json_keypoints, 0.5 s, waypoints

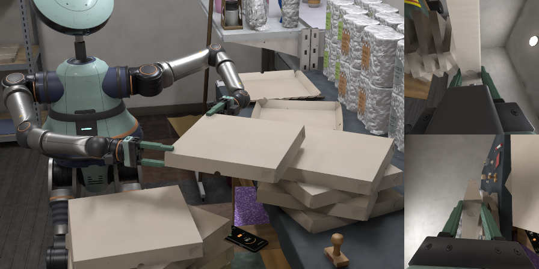R 614 260 216, 45 89 0, 0 0 -100, 40. L 370 409 217, 81 -59 1, -1 1 100, 39. Camera 2247 164 979, -91 11 -39, 13 99 -3
{"right": {"points": [559.3, 152.8, 215.8, 613.6, 259.8, 245.9, 613.7, 259.9, 186.4]}, "left": {"points": [272.6, 479.3, 215.6, 369.5, 409.1, 246.8, 369.9, 408.4, 187.6]}}

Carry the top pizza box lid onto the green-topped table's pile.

{"right": {"points": [624.0, -11.5, 210.9, 691.6, 87.6, 239.1, 691.2, 87.9, 183.1]}, "left": {"points": [378.9, 346.8, 211.2, 465.8, 264.4, 237.9, 466.6, 264.5, 186.9]}}
